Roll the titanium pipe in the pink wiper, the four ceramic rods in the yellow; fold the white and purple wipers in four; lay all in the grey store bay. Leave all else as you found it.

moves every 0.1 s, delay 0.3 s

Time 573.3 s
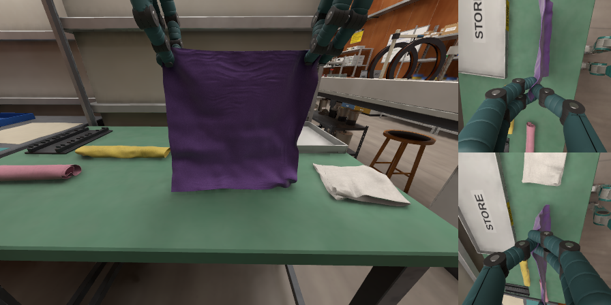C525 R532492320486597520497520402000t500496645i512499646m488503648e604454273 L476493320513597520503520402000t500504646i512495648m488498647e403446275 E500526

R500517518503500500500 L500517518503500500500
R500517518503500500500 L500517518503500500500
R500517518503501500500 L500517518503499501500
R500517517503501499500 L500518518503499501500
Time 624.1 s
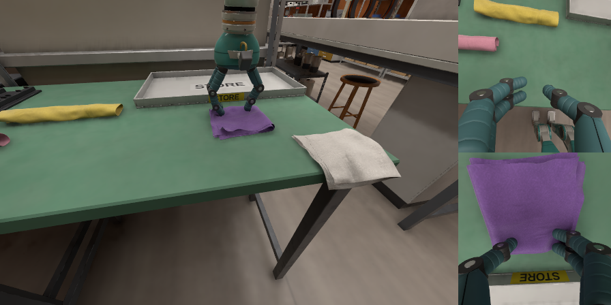C540 R502541344497600505402498480050t500466645i512533647m488533646e567471302 L425513286498588548598492520023t500520645i512481646m488481646e367464213 E488540

R482501482
R483501481i500502500
R484502480
R486502479i500501500
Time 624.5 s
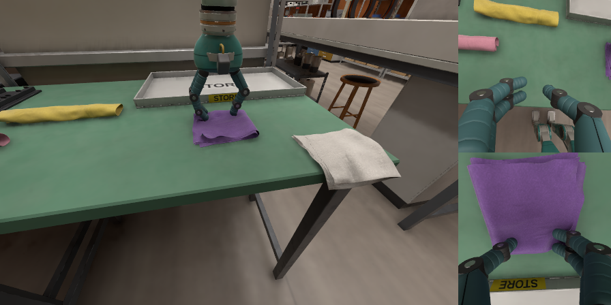C540 R494541338497600505402498480050t500466645i512534647m488533646e562472302 L425513286498588548598492520023t500520645i512481646m488481646e367464213 E488540

R487501479
R489501478
R490502477500500500500
R491502477
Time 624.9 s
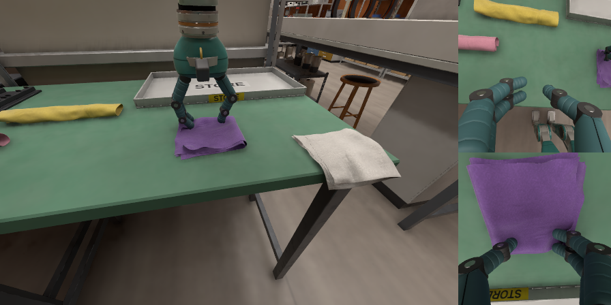C540 R487541329497600505402498480050t500466645i512533646m488533646e559472302 L425513286498588548598492520023t500520645i512481646m488481646e367464213 E488540

R493502476
R494502475i500501501
R495502476
R496502476m500499501
